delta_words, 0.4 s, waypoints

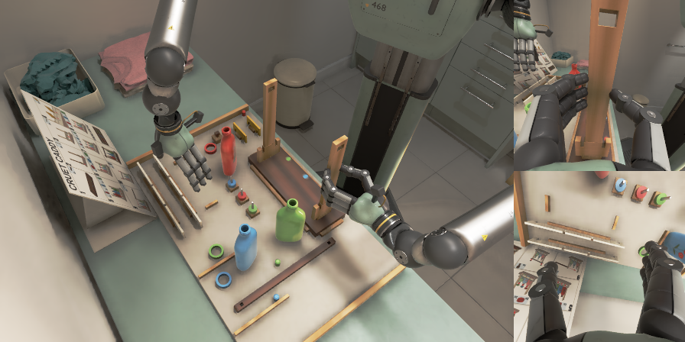R -203 754 579, -1 100 -1, 81 0 -59, 126, tips 0 -75 145, 23 74 147, 0 74 147, -23 74 147. L 182 717 525, -57 -1 82, 82 -3 57, 30, tips 0 24 144, 23 -24 146, 0 -24 146, -23 -25 145. Base. Camera 949, -1 80 60, 100 1 0

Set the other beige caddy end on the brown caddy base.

R right 0 tipaway 0r500500500 L down 10 near 1 close 14t500481492i500509497m500512496r500512496 B500500500
